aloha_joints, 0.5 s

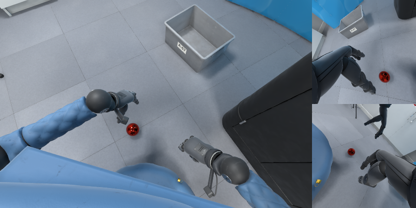R joints 15 37 -47 119 19 -45 -8, 370 -100 312, 0 0 -100, 50 86 0, 11, tips 16 27 123, 25 65 125, 6 44 75, -13 40 67. L joints 22 34 -35 118 11 -69 30, 471 190 332, -21 5 -98, -94 26 21, 96, tips 17 13 122, 29 -105 124, 6 -107 125, -18 -107 121. Torso joints 9. Head 15 69. Camera 294 14 968, 35 9 -93, 26 -97 0
[0.378, 0.594, -0.610, 2.053, 0.195, -1.208, 0.519, 1.00, 0.017, 0.013, 0.122, 0.029, -0.105, 0.124, 0.006, -0.107, 0.125, -0.018, -0.107, 0.121, 0.259, 0.653, -0.815, 2.073, 0.338, -0.784, -0.148, 0.12, 0.016, 0.027, 0.123, 0.025, 0.065, 0.125, 0.006, 0.044, 0.075, -0.013, 0.040, 0.067, 0.009, 0.260, 1.200]

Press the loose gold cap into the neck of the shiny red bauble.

[0.347, 0.548, -0.615, 1.941, 0.119, -1.106, 0.548, 1.00, 0.017, 0.013, 0.122, 0.029, -0.106, 0.124, 0.006, -0.107, 0.125, -0.018, -0.107, 0.121, 0.259, 0.653, -0.815, 2.073, 0.338, -0.784, -0.148, 0.12, 0.016, 0.027, 0.123, 0.025, 0.066, 0.124, 0.006, 0.044, 0.075, -0.013, 0.040, 0.066, 0.009, 0.258, 1.199]
